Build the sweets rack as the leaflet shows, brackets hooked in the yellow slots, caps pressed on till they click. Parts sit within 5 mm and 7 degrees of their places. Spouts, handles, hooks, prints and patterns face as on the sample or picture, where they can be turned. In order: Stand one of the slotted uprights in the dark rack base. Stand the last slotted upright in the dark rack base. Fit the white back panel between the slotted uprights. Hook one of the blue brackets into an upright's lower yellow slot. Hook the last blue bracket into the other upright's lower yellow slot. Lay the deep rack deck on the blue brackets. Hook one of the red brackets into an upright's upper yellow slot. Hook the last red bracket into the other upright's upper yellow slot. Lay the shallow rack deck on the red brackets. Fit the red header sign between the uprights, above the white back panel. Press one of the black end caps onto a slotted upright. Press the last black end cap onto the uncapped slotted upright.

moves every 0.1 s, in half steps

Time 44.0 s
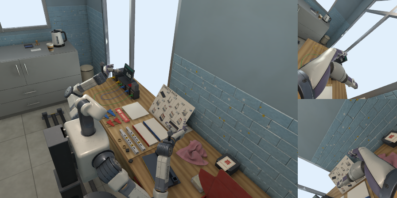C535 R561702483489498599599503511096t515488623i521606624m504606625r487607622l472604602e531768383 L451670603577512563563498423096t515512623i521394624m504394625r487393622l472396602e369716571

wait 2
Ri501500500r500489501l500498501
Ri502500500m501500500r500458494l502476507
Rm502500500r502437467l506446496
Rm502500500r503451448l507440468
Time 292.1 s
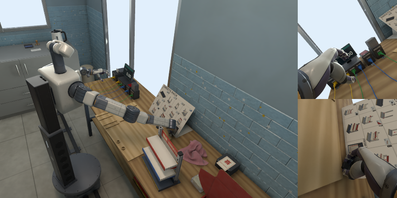C535 R568785544521598499501500600020t514529624i524565625m507565625r490540559l479540554e489705505 L408743693558579518428561467070t515495625i524411626m507411625r490460566l478461560e292742643

R500498500m499491497r500501497l500501498
R498478498
R495454497t502517495i499492498m499492497l500501498
R493424495500504498500t502514497i499493499m500493498r500501499
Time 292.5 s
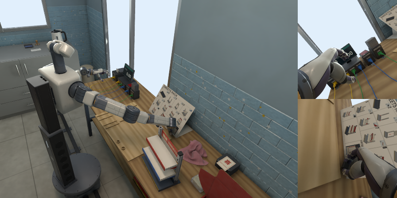C535 R567779544521598499501501600021t515529624i524565625m506565625r490541557l478541552e489702500 L409743694558579518428561467070t515495625i524411626m507411625r490460566l478461560e292742643

R489408496497508496500l500501499
R492396500491516494500t502514496r500501499
R493392504486524493500r500501499
R492392502488530492500t501515496i499492498m499493497
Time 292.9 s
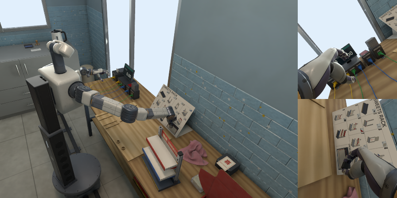C535 R566758544525596490514507599021t515529624i524565626m507565626r490542556l478542551e487688486 L408743693558579518428561467070t515495625i524411626m507411625r490460566l478461560e292742643

R491394494490534492500
R486398481492536491500t502517495i498491497m499492497
R481402469494536493500t502519494i498490497m500491497
R474408456497538495500t502520494
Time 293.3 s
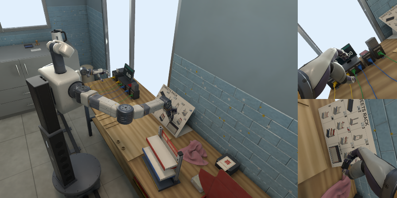C535 R562738539526594479538510592020t515529625i523565626m506565625r490542556l478542551e482682476 L408743693558579518428561467070t515495625i524411626m507411625r490460566l478461560e292742643

R472414447499538494500m500491496
R468424437503538495500
R465430432505538497500
R463436424508538498500
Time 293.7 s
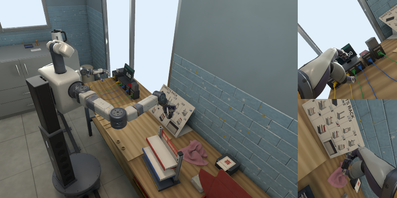C535 R555722526523594475561506579020t514529625i523565626m507565625r490542556l478542551e473680464 L408743693558579518428561467070t515495625i524411626m507411625r490460566l478461560e292742643

R463440420508536500500
R460448416511536502500
R459452415511536502500
R458456409511534502500t502517495i499492498m499493498r499501500e440512456
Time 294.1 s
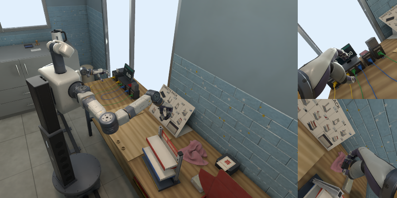C535 R547712509517596477579501561020t514529625i523565626m507565625r490543556l478542551e462680453 L408743693558579518428561467070t515495625i524411626m507411625r490460566l478461560e292742643

R458460409511534504500t502515496i499493498e442514457
R460470416511532504500t501514496m500494498e445514465
R466480427509526504500t501515496
R480504453507516503500t501514496
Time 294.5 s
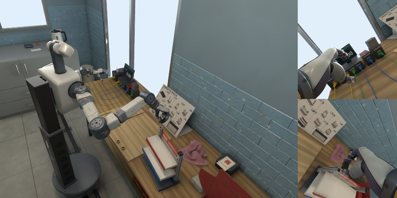C535 R539706493511598481590499544021t514529625i523565626m507565626r489543556l478542551e450683445 L408743693558579518428561467070t515495625i524411626m507411625r490460566l478461560e292742643

R491526477502508502500
R497526495
hold
hold
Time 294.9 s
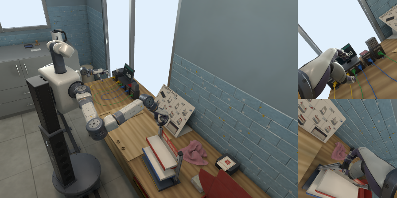C535 R538710492510598481591499542021t514529624i523565626m507565626r489543556l478542551e447683443 L409743693558579518428561467070t515495625i524411626m507411625r490460566l478461560e292742643

hold
R500502500
R502508500502502500500
R502512500
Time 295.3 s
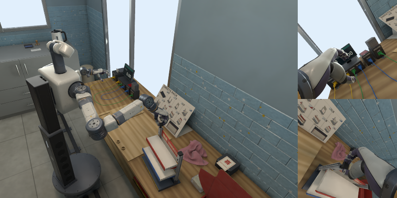C535 R538711492510598482591499542021t514529624i523565626m507565626r489543556l478542551e447683443 L408743693558579518428561467070t515495625i524411626m507411625r490460566l478461560e292742643

R502512500502502498500
R500512502
R500512502
R500512500
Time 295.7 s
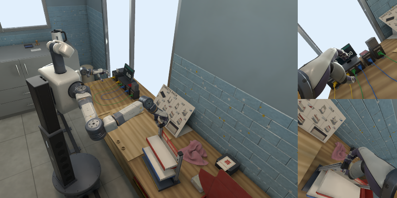C535 R539713492511598482591497541021t514529624i523565626m507565626r489543556l478542551e446683443 L408743693558579518428561467070t515495625i524411626m507411625r490460566l478461560e292742643

R500512500
R500512500
hold
hold
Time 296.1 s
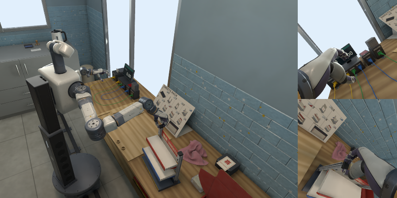C535 R539715492511598482591497541021t514529624i523565626m507565626r489543556l478542551e446683443 L408743693558579518428561467070t515495625i524411626m507411625r490460566l478461560e292742643

hold
hold
hold
R500504500t503523492i499489496m499489495r500500501l501500501
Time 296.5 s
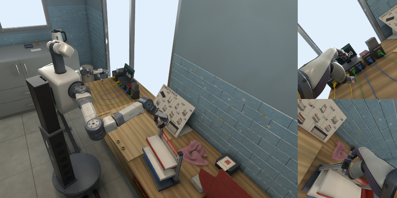C535 R539715492511598482591497541021t514529624i523565626m507565625r489543556l478542551e446683443 L408743693558579518428561467070t515495625i524411626m507411625r490460566l478461560e292742643

R500508500t505535485i498483494m498483492
R500514500t505537483i498482493m498482492
R500518498t506541480i497479492m499480491r500500499
R500522498t508544476i497477490m500478489l500500499
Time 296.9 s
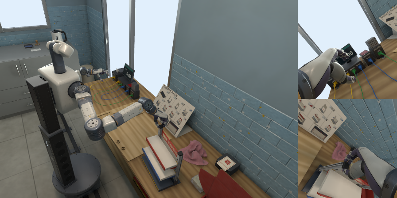C535 R538715492512598483591496541019t513530624i524564625m506565625r490543557l478542552e445683443 L408743694558579518428561467070t515495625i524411626m507411625r490460566l478461560e292742643

R502526498t509548472i496474489m499475487
R502530498
R502534498i494476490m495476488
R502540498
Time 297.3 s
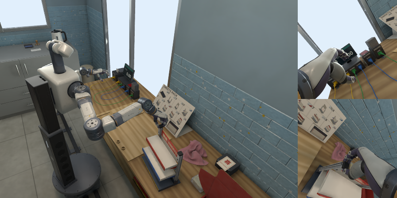C535 R538716492513598483591495541018t513531624i525564625m508565625r490543556l478542551e445683442 L408743694559579518428561467070t515495625i524411626m507411625r490460566l478461560e292742643

R508504498500500502500
hold
hold
hold
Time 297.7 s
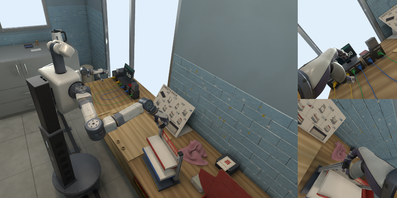C535 R539716492512598483591496541019t513530624i524564625m508565625r490543556l478542551e445683443 L409743693558579518428561467070t515495625i524411626m507411625r490460566l478461560e292742643

hold
hold
R502504500500500500500
R502504500t504529488i498486495m498486494
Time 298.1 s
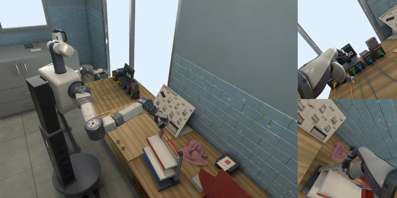C535 R539716492512598483591496541019t513530624i524564625m508565625r490543556l478542551e445683443 L408743693558579518428561467070t515495625i524411626m507411625r490460566l478461560e292742643

Rt500503500i500499500m500498500
Rt500498500i500502500m500502500
Rt500497500i500504500m501504500
Rt501491499i500509500m500509500r500499502l500499501
